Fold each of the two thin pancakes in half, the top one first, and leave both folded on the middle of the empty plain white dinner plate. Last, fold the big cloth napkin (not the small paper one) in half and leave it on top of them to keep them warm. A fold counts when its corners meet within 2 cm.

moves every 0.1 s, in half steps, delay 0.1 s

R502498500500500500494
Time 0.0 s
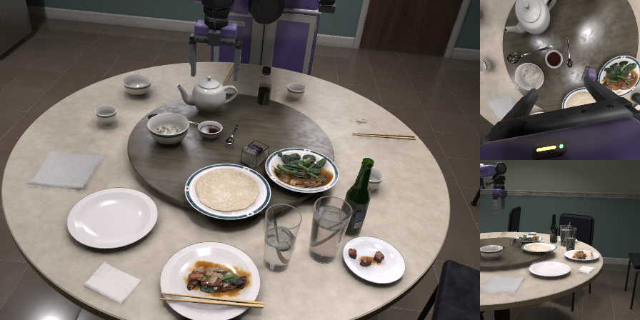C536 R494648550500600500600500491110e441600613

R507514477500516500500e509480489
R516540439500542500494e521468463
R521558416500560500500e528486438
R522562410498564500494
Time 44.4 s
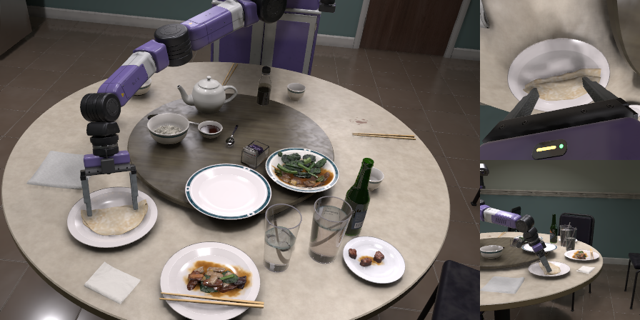C536 R434710471512590459595502531104e462636575

R497452510
R489438522502496502490
R471448538509482509494
R455468553515464518487
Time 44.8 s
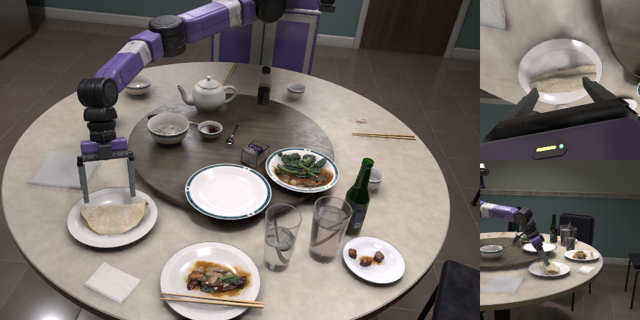C536 R432700474511591461594503534099e457631579

R440486563518452526500
R431496570521446531486
R431498572523444533500
R429498573523444533493
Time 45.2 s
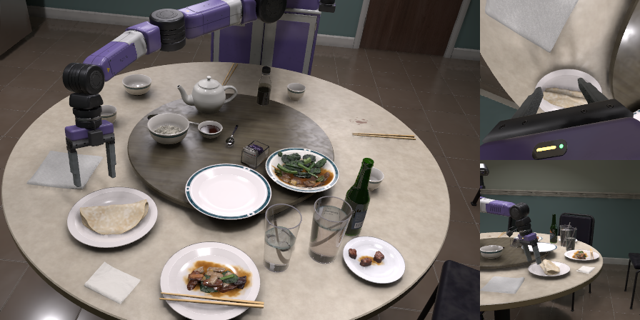C536 R418698488503597477573513567084e458626578

R429500573525444531500
R429500573528444528493
R435502570528444528500
R438508565526446527500
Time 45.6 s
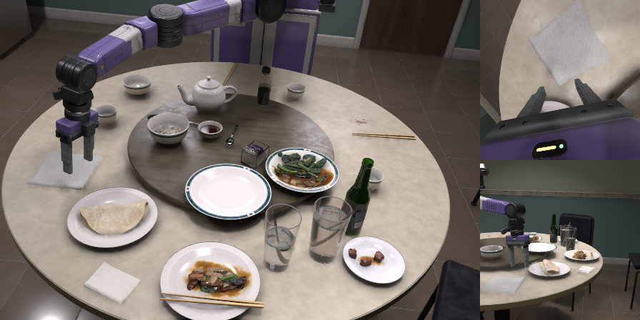C536 R402698504487599494535510593070e456623580

R446520558521460519500
R456532547512476512500
R467548535
R474554528500498502497
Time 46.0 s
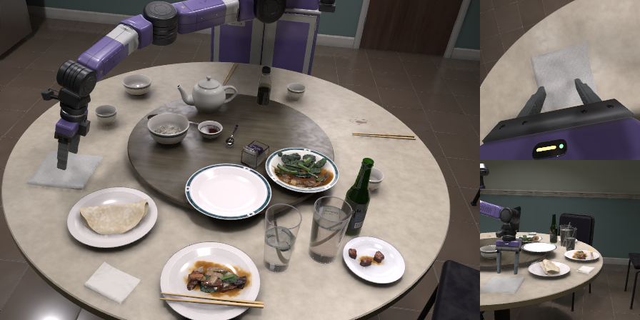C536 R391704516475597502509500600070e451624587

R488534514500500500497
R497508505
hold
hold
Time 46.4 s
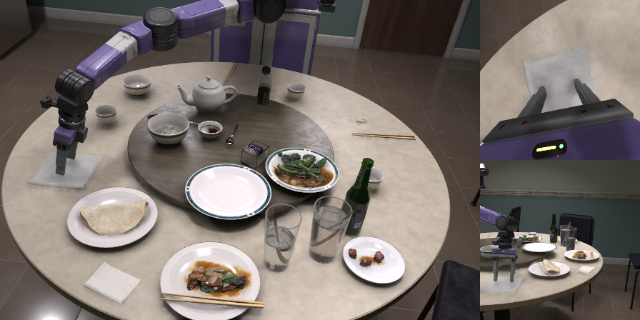C536 R388711519475597502508500600067e451629587

hold
hold
R500498500
R496502499
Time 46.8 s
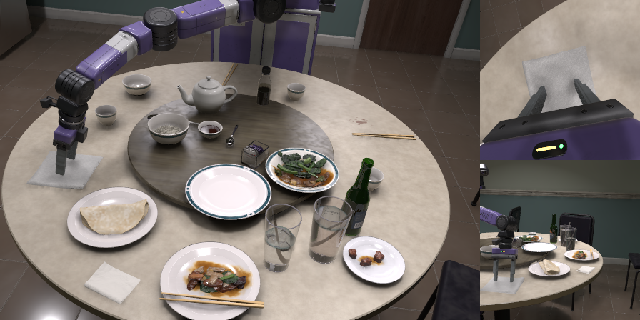C536 R388711519475597502509500600067e451629587

R494504499
R494504499
R494504499
R496506501
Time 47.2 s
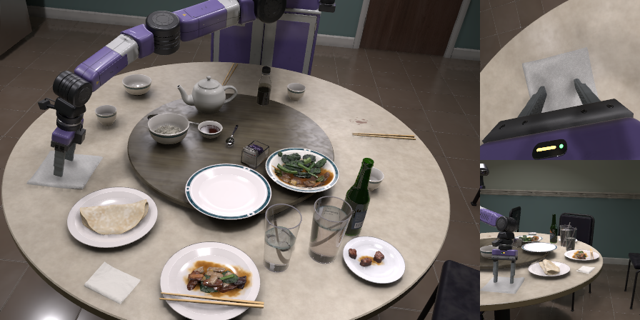C536 R386713518475597502508500600067e454631583

R496506503
R500506500
R502506500
R500496502
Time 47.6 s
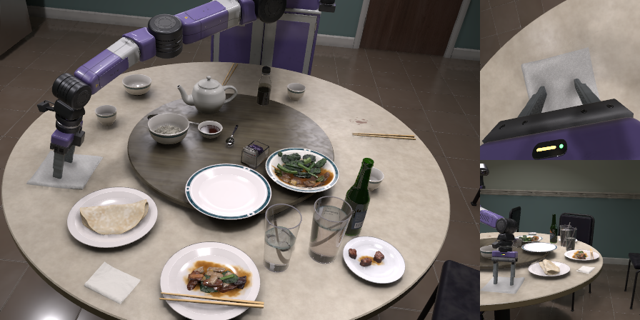C536 R386714518475597502509500600067e456632582

R502496502
hold
hold
hold
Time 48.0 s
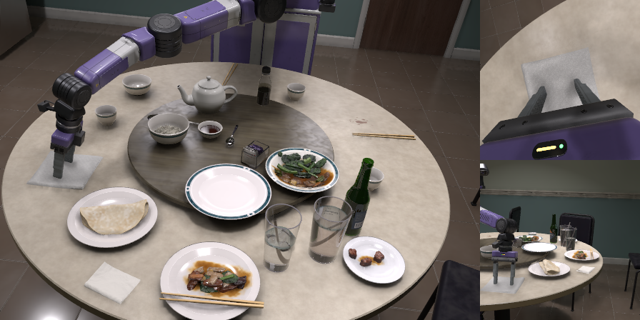C536 R386714518475597502509500600067e455632583

hold
R500498500498500502500
R500500500498500502495
R502500502498500502500
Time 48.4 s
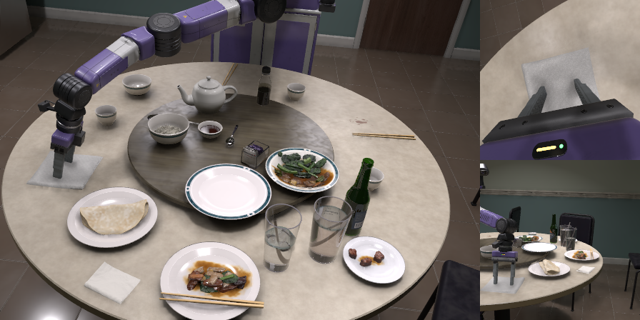C536 R386714518474597502508501600067e454632584

R504500499498500500495
hold
R502500500500500500493
hold
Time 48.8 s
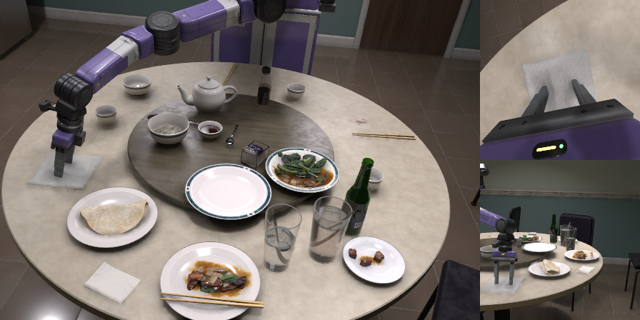C536 R386714518473596501508501600051e453631585

R504500499498500500493
R502500500
R500500500500500500490
R502500500500500500490
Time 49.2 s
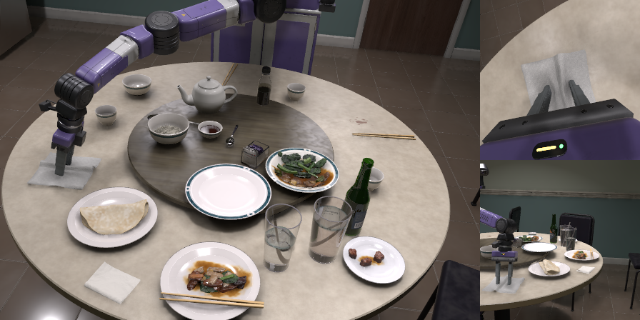C536 R386714518473596501508501600034e453631585

R504500499500500500494
hold
R502500500498500500490
R502500500498500500490
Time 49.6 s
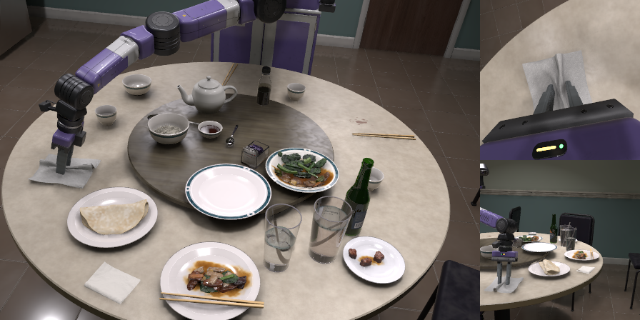C536 R386714518473596501508501600020e453631585

R502500502500500500497
hold
R500500500
hold
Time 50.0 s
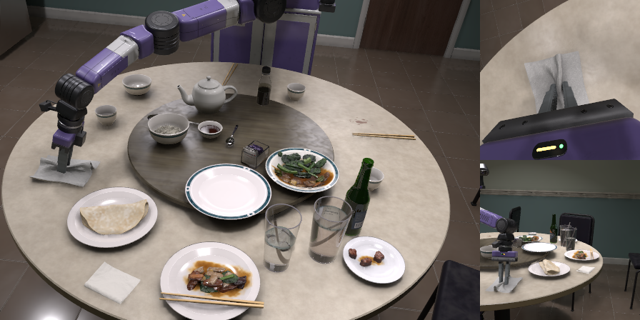C536 R386714518473596501508501600016e453631586

hold
R502500502500500500492
R504500501500500500492
hold
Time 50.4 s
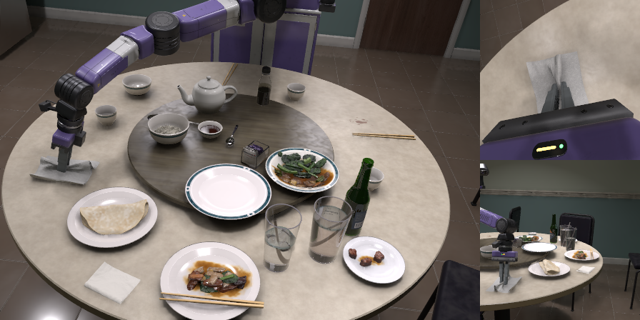C536 R386714518473596501508501600009e453631585

R502498500
hold
hold
hold
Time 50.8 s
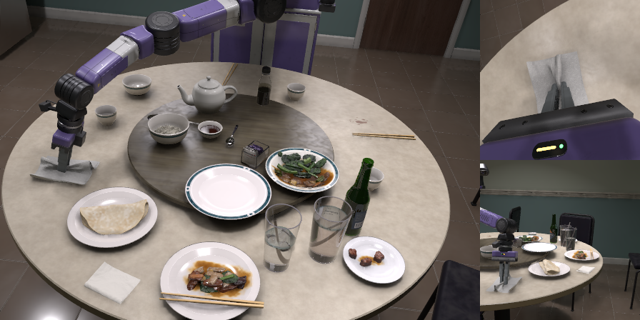C536 R386714518473596501508501600008e453631585

R500498502500500500497
hold
hold
R500496500
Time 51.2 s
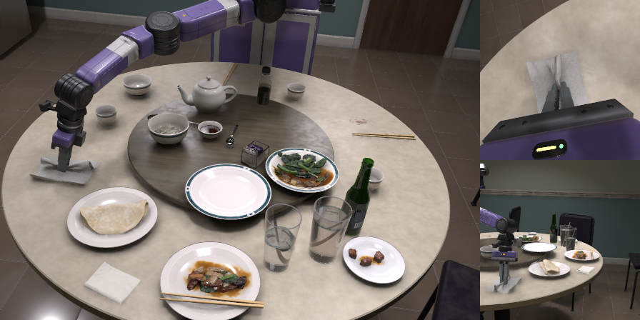C536 R386714518473596501508501600008e453631585

hold
R502494502
hold
hold
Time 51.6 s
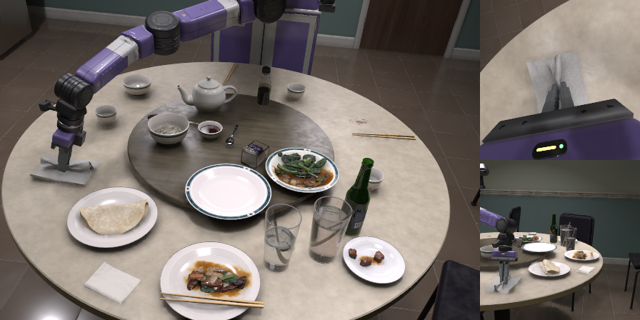C536 R386713518473596501508501600008e453631585

hold
R500496500
R500492500
R502484500
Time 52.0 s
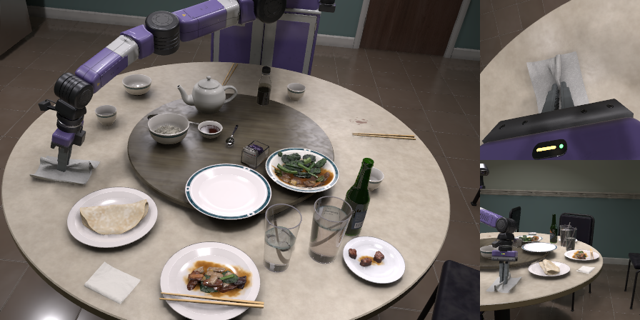C536 R386713518473596501508501600008e453631585

R502474502
R502458502
R500442502
R502434498
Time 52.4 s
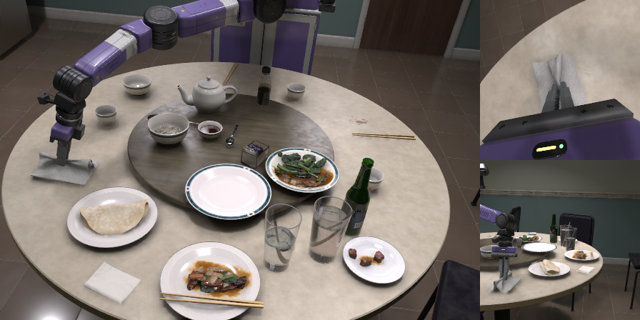C536 R386705518473596501508501600008e451626588

R505430493500496498500
R510424482500488500500
R514424474498478502500
R516448473498466502500
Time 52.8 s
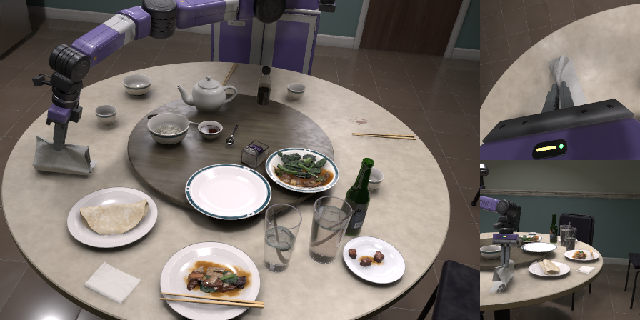C536 R387691515473596499502501600008e450619588

R511476478500456502500
R511488476500450502500
R513490476498450502500
R513494476498452502500
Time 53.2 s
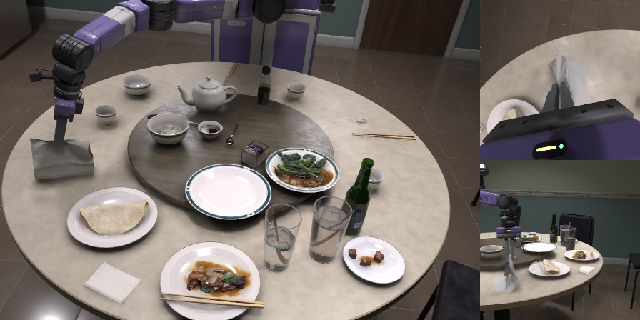C536 R390686509473596488464501593008e447615592

R514496474498452502500
R513498476498450502500
R511498478498450502500
R513504474498452502500
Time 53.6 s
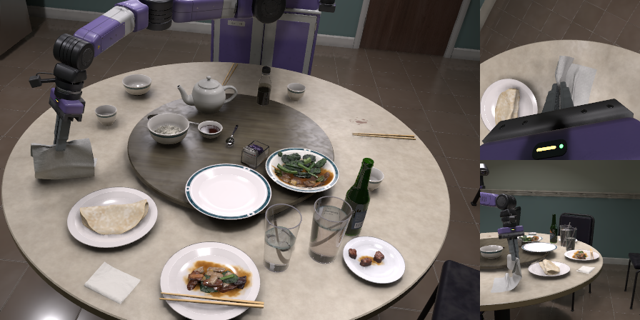C536 R392686504477595480435501576007e447616593

R516510469498452502500
R516516469498450502500
R514516474499454504500
R510510484498472502500
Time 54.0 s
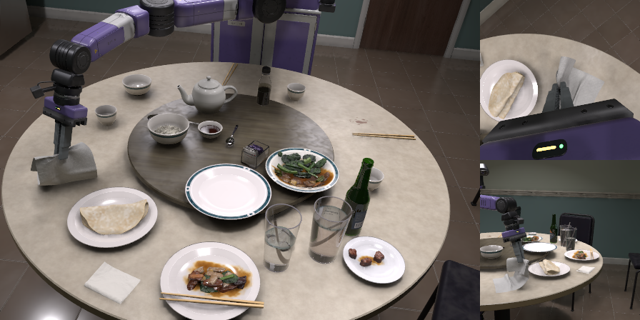C536 R395689497485595472412500547006e448620591

hold
hold
hold
R500496502
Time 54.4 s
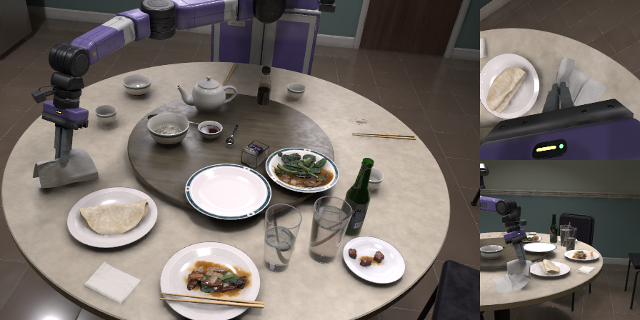C536 R396690496487595470408500540006e449621589

hold
hold
hold
hold
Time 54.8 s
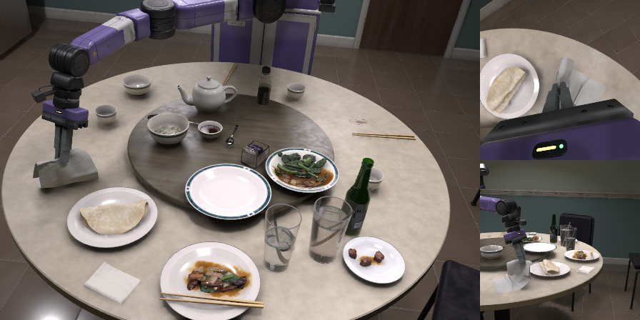C536 R396690496487594470408500540006e449621589

hold
hold
hold
hold
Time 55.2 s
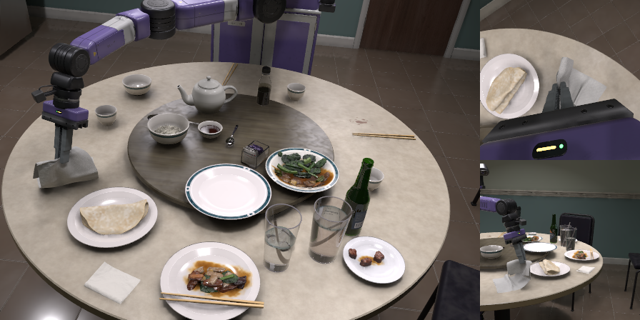C536 R396690496487594470408500540006e449621589

R497500508502514500500
R495506519502528498500
R493508523502532498500
R491508523502532498500
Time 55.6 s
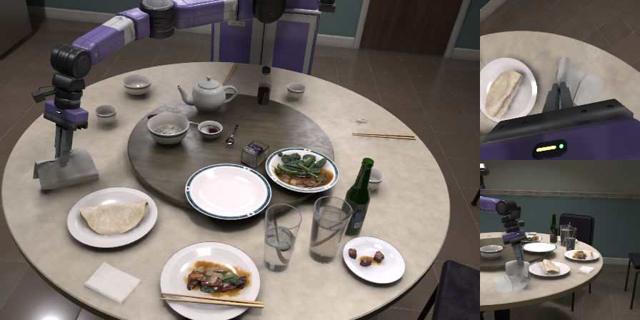C536 R395692499484595473415500552006e449621590

R491506521504532497500
R493506523504532497500
R495508523502534498500
R491508525502532498500
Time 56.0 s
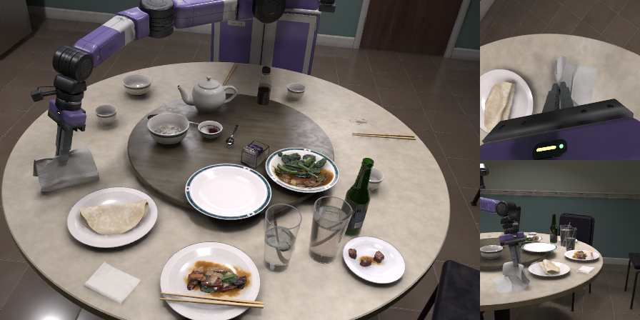C536 R392694504479596480433501574007e448621592

R489508526502526500500
R488508530502522500500
R489510534502518498500
R489510534502518498500
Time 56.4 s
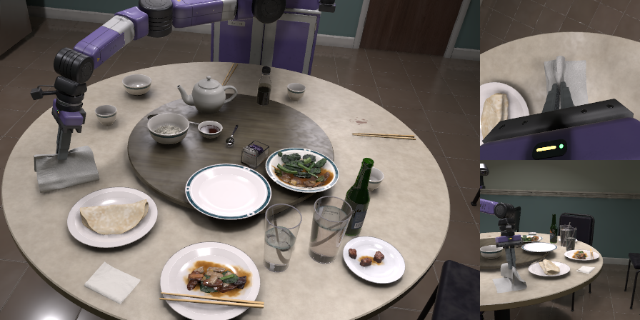C536 R390697509477596485446500584007e447621594

R489508534502518500500
R488506532502518500500
R493502521
hold
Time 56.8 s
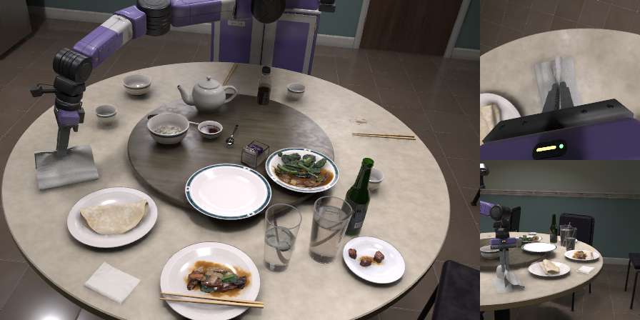C536 R387699516476597489457500590007e445622597

R502498500500500500500
hold
hold
hold
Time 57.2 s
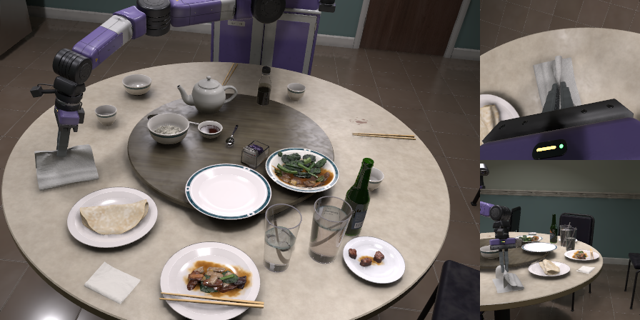C536 R387699516476597489457500590007e445622598

hold
R500496502
hold
hold
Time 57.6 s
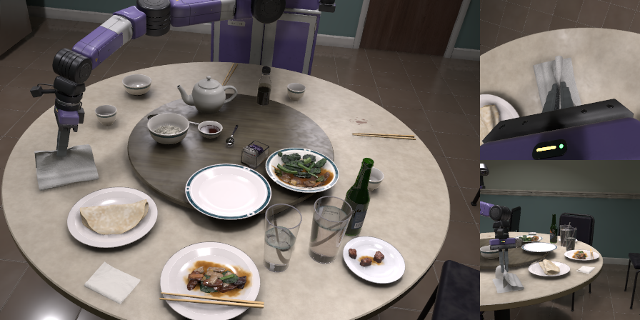C536 R387699517476597489457499590007e445622598

hold
hold
hold
hold
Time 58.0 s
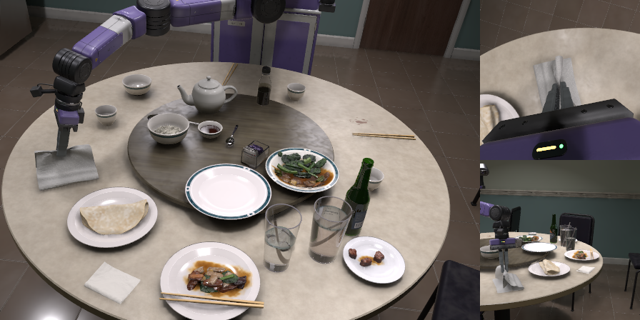C536 R387699517476597489457500590007e445622598

R510466484498502498500
R516438469496502499500
R520424467494502499500
R518424469
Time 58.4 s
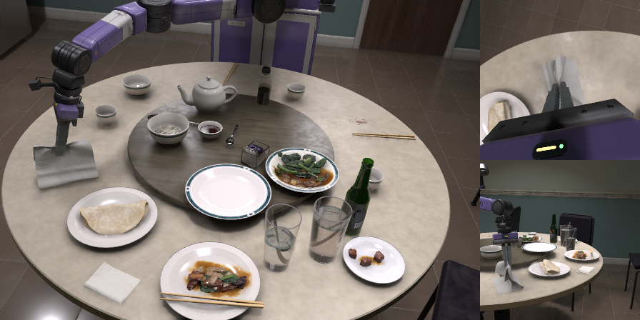C536 R389691512477597488458502591007e446619596

R518422469496502499500
R518420471494502497500
R515414476492504497500
R517414475492504497500
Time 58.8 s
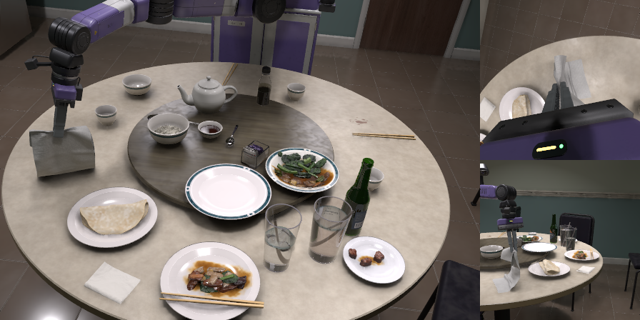C536 R393674506479596484460507591007e448611592

R519414475492502497500
R522420473492502497500
R531434465492504497500
R541450458491504495500
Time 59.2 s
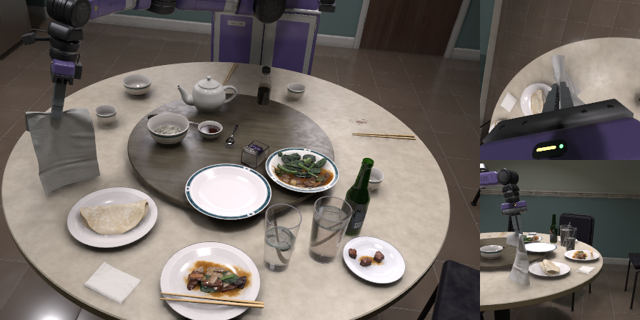C536 R397656499480595478462514592007e451602589

R548466451489504495500
R557476444487504496500
R562484439487504496500
R564488438487506496500
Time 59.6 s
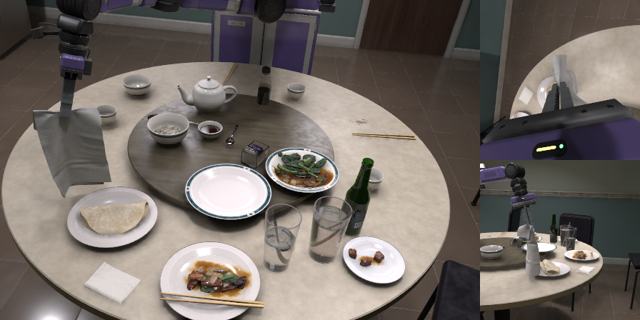C536 R408650487483594470466522591007e455599585

R564490438487506496500
R564490438487504496500
R562490441487504496500
R559492445487504496500
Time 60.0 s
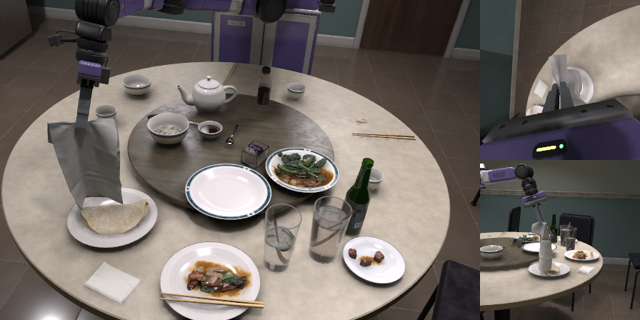C536 R422649473484591463470532590007e459599580

R550494453490504497500
R539496462494502497500
R534496469494502497500
R529498474494502499500
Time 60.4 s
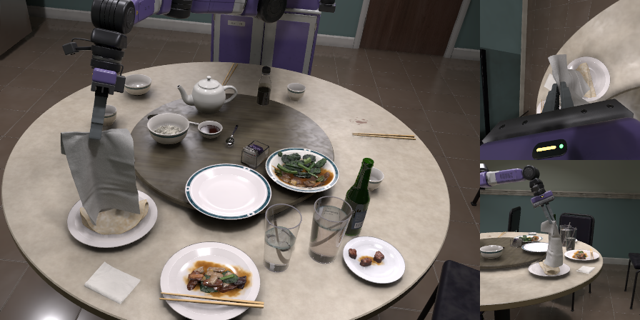C536 R433648463486589457474539588007e464600574

R518498485
hold
R500496502
hold
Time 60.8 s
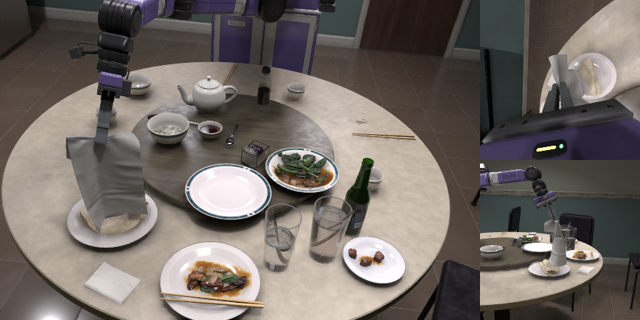C536 R435648460486588455474540588007e465600573

hold
hold
hold
R498496502
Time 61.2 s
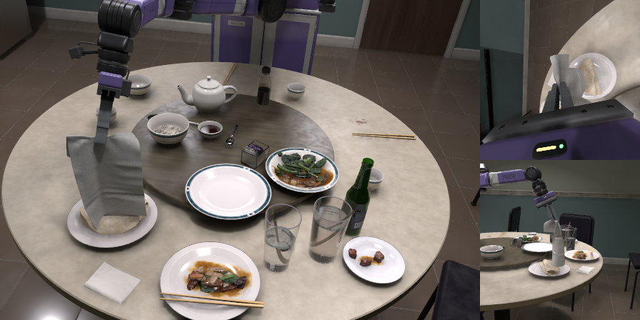C536 R435648460486588455474540588007e465600573

hold
hold
hold
hold
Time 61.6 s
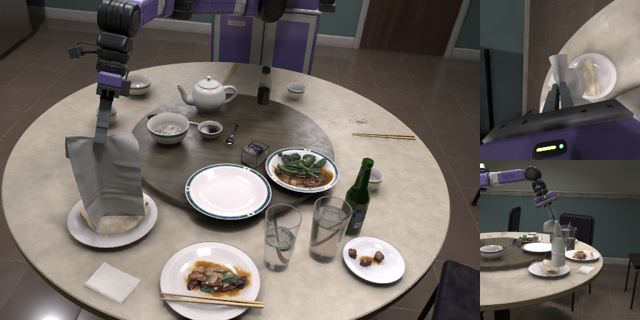C536 R435648461486588455474540588007e465600573

hold
hold
hold
hold
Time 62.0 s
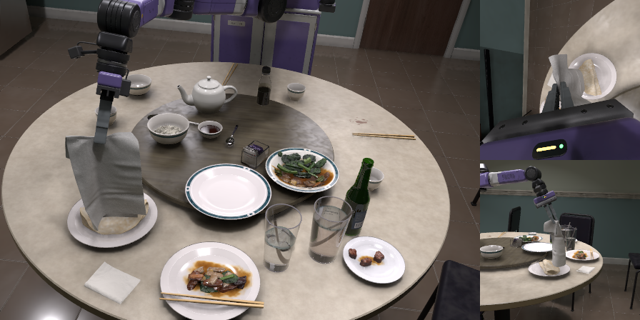C536 R435648461486588455474540588007e465600573

hold
hold
hold
hold
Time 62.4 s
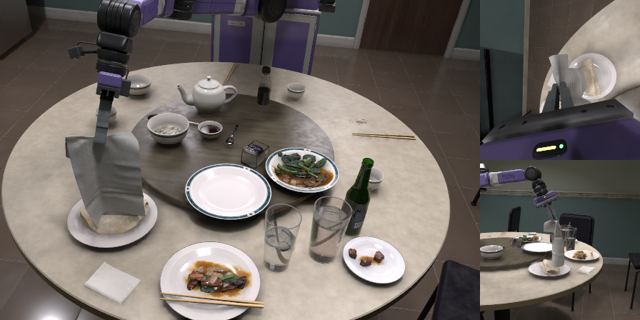C536 R435648461486588455474540588007e465600573

hold
hold
hold
hold
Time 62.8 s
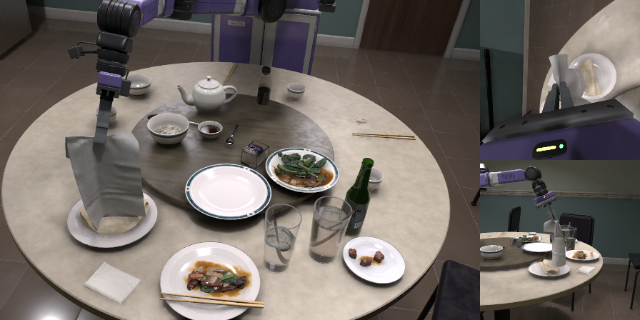C536 R435648461486588455474540588007e465600573

hold
hold
hold
hold
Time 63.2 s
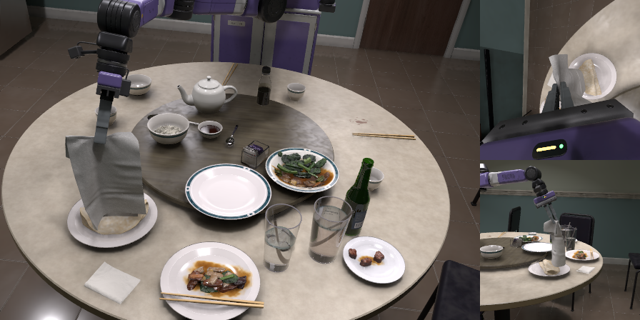C536 R435648461486588455474540588007e465600573

hold
hold
hold
hold
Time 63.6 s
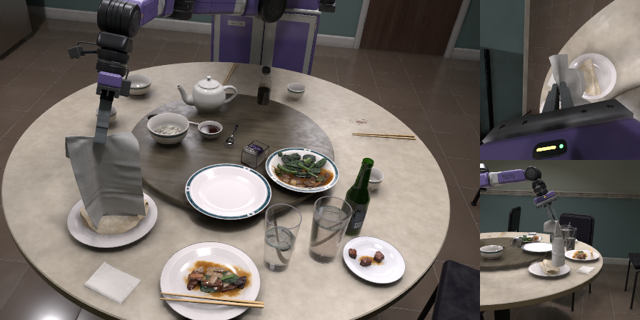C536 R435648461486588455474540588007e465600573

hold
hold
hold
R505496495497504508500
